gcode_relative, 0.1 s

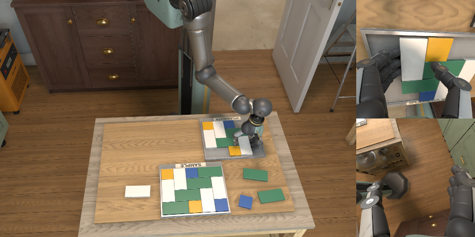R 316 -375 1332, 40 45 -80, 74 -67 -1, 126, tips 0 -75 145, 23 74 147, 0 74 147, -23 74 147. L 37 613 885, 13 -8 -99, 86 -49 15, 58, tips 0 39 145, 23 -37 147, 0 -37 147, -23 -36 147. Base. Camera 768 1213 2063, -36 -56 -75, -84 54 0

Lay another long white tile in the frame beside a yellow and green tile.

T2 G91 G1 X0.5 Y0.4 Z5.1 A1.0 B1.2 C-0.3 S57.7
T2 M100 (index) 0.0 -0.8 -1.0
T2 M100 (middle) 0.0 -1.1 0.1
